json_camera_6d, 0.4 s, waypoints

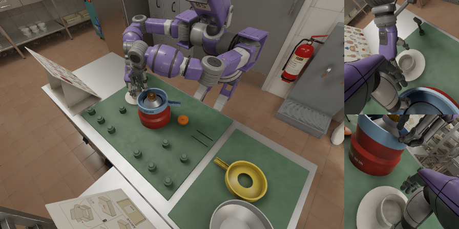R -215 -153 984, 4 64 76, -11 76 -64, 86, tips 15 -4 124, 23 97 125, 6 97 125, -10 40 66. L -145 -132 840, 21 78 59, 65 34 -68, 22, tips 15 -26 124, 24 -63 125, 6 -63 125, -10 -40 65. Base. Camera 1585, -4 -64 -77
{"right": {"position": [-0.215, -0.153, 0.984], "rotation": [0.993, 0.062, -0.102, -0.113, 0.763, -0.637], "gripper": 0.086, "thumb": [0.015, -0.004, 0.124], "index": [0.023, 0.097, 0.125], "middle": [0.006, 0.097, 0.125], "ring": [-0.010, 0.040, 0.066]}, "left": {"position": [-0.145, -0.132, 0.840], "rotation": [0.731, -0.525, 0.437, 0.649, 0.335, -0.683], "gripper": 0.022, "thumb": [0.015, -0.026, 0.124], "index": [0.024, -0.063, 0.125], "middle": [0.006, -0.063, 0.125], "ring": [-0.010, -0.040, 0.065]}, "base": [0.000, 0.000, 0.000]}

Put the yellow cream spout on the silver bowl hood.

{"right": {"position": [-0.215, -0.152, 0.984], "rotation": [0.993, 0.063, -0.101, -0.113, 0.761, -0.639], "gripper": 0.086, "thumb": [0.015, -0.004, 0.124], "index": [0.023, 0.097, 0.125], "middle": [0.006, 0.097, 0.125], "ring": [-0.010, 0.040, 0.065]}, "left": {"position": [-0.098, -0.119, 0.770], "rotation": [0.662, -0.573, 0.482, 0.712, 0.283, -0.642], "gripper": 0.018, "thumb": [0.015, -0.030, 0.124], "index": [0.024, -0.063, 0.125], "middle": [0.007, -0.063, 0.125], "ring": [-0.010, -0.040, 0.066]}, "base": [0.000, 0.000, 0.000]}
